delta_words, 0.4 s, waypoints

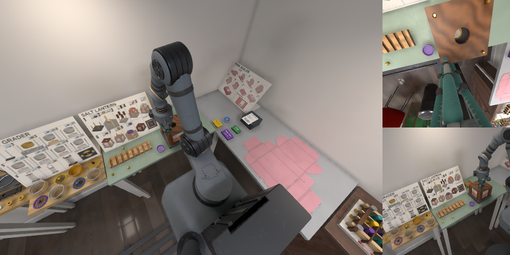R -147 658 453, 0 100 0, 49 0 87, 15. Base. Camera 839, 0 81 59, 100 0 0

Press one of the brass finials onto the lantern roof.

R down 21 tipaway 0 close 7
